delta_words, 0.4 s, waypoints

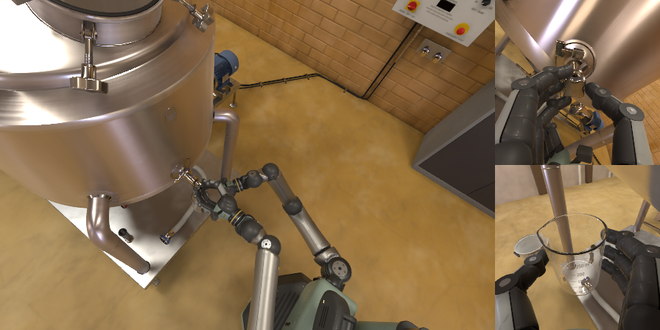R -49 1025 413, -91 24 -35, -36 0 93, 66, tips 0 -45 145, 23 38 147, 0 39 147, -23 37 147. L -41 851 391, -76 -1 65, 47 -71 53, 28, tips 0 19 145, 23 -14 147, 0 -26 147, -23 -14 147. Camera 1527, 12 86 50, 99 -14 0

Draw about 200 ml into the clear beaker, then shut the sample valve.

R left 13 up 49 near 1 tipnear 1 ccw 4 close 15t500518498i500489499m500489499r500490499 L left 1 open 1t500502500i500508500m500501500r500508500
